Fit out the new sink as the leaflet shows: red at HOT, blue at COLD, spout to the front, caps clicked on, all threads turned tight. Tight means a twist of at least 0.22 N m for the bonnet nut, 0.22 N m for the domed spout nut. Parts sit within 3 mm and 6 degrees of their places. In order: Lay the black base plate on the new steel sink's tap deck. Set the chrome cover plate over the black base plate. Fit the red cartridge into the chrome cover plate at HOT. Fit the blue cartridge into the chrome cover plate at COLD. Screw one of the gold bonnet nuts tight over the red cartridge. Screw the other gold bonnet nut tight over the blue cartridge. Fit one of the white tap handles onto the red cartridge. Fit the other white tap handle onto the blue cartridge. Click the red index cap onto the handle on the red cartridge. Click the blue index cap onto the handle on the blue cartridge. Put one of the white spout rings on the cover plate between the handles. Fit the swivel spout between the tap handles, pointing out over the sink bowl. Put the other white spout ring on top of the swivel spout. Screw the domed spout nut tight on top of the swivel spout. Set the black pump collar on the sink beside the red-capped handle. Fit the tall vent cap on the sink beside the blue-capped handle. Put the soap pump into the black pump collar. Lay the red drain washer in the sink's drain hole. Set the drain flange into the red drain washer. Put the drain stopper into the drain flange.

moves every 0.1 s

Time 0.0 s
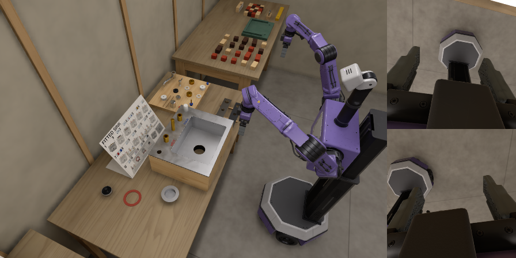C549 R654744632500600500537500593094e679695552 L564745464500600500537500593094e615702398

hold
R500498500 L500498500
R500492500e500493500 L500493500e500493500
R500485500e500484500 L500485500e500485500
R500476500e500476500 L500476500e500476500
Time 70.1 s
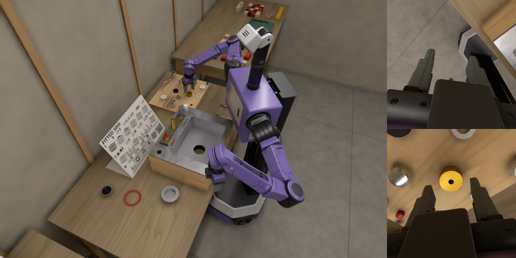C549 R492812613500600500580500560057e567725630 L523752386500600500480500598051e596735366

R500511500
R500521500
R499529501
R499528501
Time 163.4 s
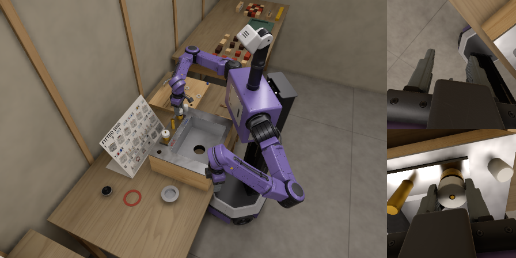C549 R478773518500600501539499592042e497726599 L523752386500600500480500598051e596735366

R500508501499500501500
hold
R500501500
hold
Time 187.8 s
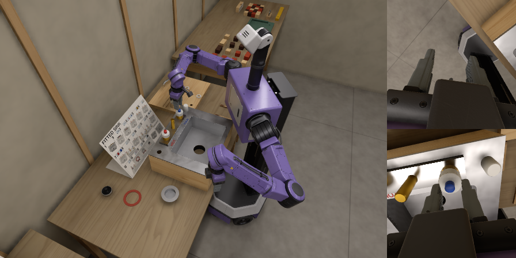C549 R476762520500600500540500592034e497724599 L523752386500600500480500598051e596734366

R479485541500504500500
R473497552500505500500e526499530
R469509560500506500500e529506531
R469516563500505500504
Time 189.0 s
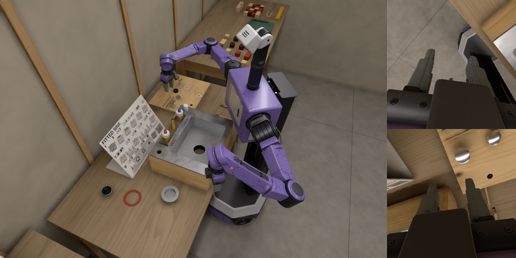C549 R459777578500600500557500582047e527726624 L523752386500600500480500598051e596734366

R535528555501508501500
R545528548501507500500
R553526541501507500500
R559524534500506500503e569492506
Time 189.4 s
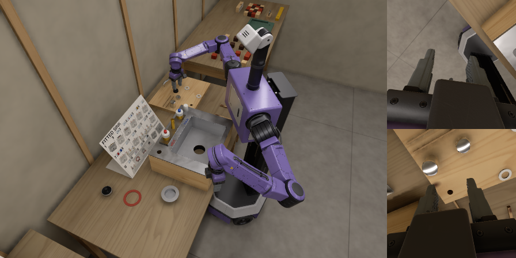C549 R471785592500600500563500578047e546725630 L523752386500600500480500598051e596734366

R562524530500506500500e570489501
R562526527500505500500e569488496
R561529526500505499500e566489492
R559533525500505499503e561490488 Le500503500
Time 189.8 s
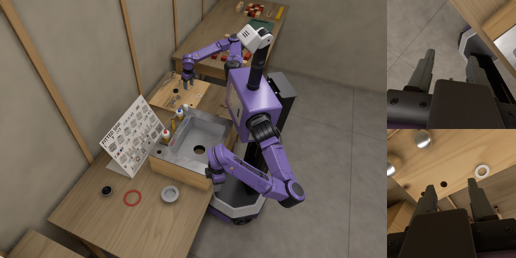C549 R493795603500600500568500574053e568722630 L523752386500600500480500598051e596734366

R554539523500505499500
R548544521500505500500
R535544515
R522540510
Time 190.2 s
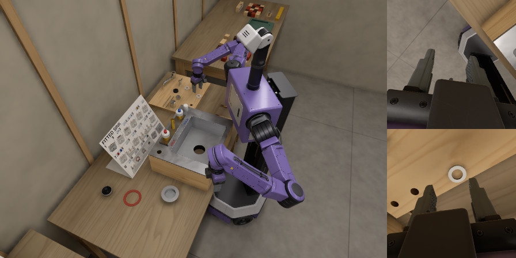C549 R507808609500600500571500570053e582720626 L523752386500600500480500598051e596735366

R511527505
hold
hold
hold
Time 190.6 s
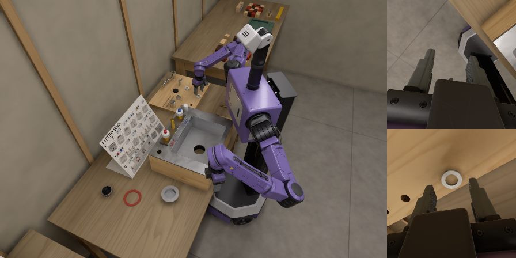C549 R509814610500600500571500570053e583721626 L523752386500600500480500598051e596735366

hold
R500510499
R500520499
R500527499
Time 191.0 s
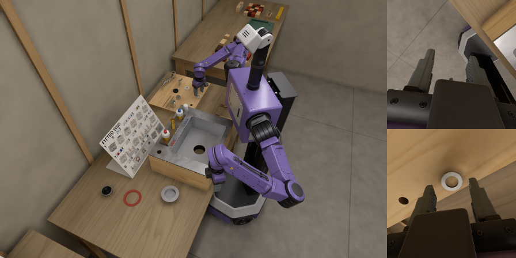C549 R509817610500600500571500570053e581722626 L523752386500600500480500598051e596735366

R501526499
R501518499
hold
R500503500500500500500
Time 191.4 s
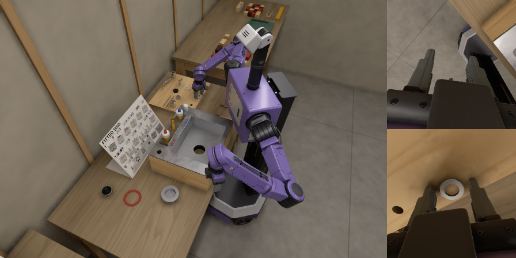C549 R509823610500600500571500570053e578723627 L523752386500600500480500598051e596735366

R500500500
hold
R500500500500500500460
R500500500500500500460
R500500500500500500460
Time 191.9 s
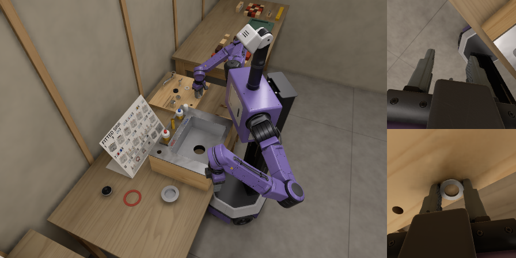C549 R509823610500600500571500570036e578723627 L523752386500600500480500598051e596735366

R500500500500500500490
R500498500500500500490
R498486497500500500490
R495472493
R488458484500498500500
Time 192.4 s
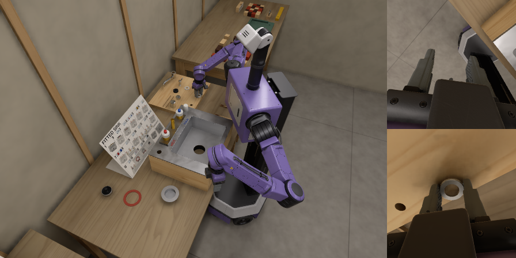C549 R509819609500600500571500570036e579723627 L523752386500600500480500598051e596735366

R481452474500497500500
R474451464500496500500
R469454458500495499500
R466459454500495499500
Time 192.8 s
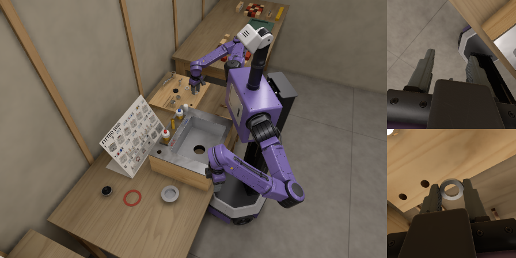C549 R502804599500600500569500573036e576722628 L523752386500600500480500598051e596735366

R464462452500494500500
R464464449500494500500
R465464448500494500500
R466465447499494500500
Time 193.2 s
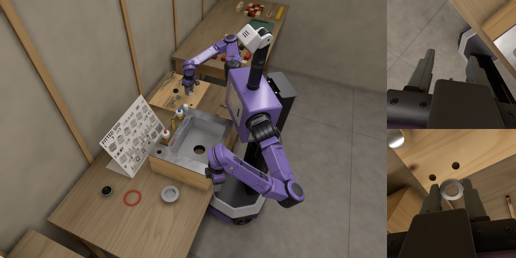C549 R491792584500600501564499577036e559724630 L523752386500600500480500598051e596735366

R468465446499495500500
R470465445499494500500
R472465444500494500500
R475465444500494500500
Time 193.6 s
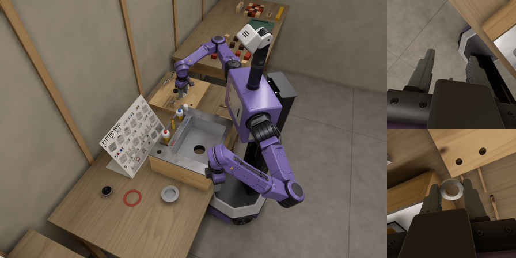C549 R481781566500600500559499581036e537726628 L523752386500600500480500598051e596735366

R477465443500494500500
R480465442500494501500e438497470
R482465441499494501500e442494465
R486466440499494500500e445492461
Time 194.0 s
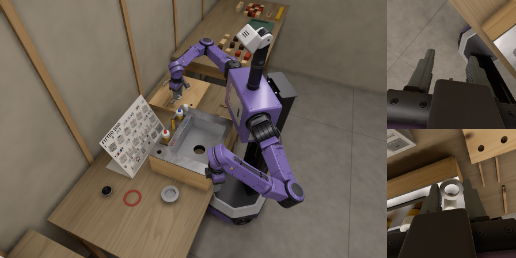C549 R474770548500600501554499584036e517724619 L523752386500600500480500598051e596735366

R488465439499494500500e449487458
R492466438500495500500e452486454
R494467437500495500500
R495469436500494500500
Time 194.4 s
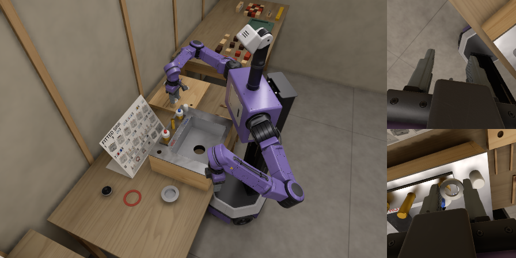C549 R471759528500600501549499587036e501720604 L523752386500600500480500598051e596735366

R496473435499494500500
R496482437499494501500
R496492440499495501500
R497507450499495501500
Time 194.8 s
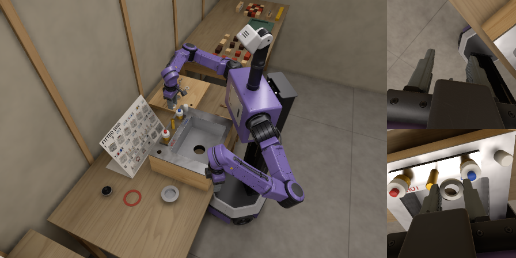C549 R470752508500600501543499590036e491715586 L523752386500600500480500598051e596735366

R497520461
R498529475499498500500
R499533486e494521489
R500525495
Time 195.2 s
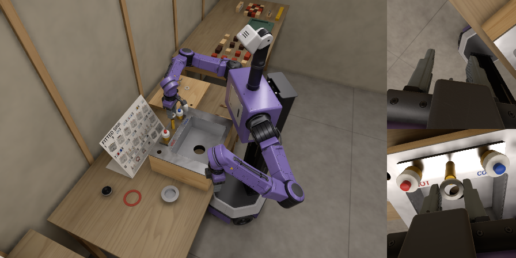C549 R469759497500600501540499592036e487718578 L523752386500600500480500598051e596735366

hold
R500505500
hold
hold
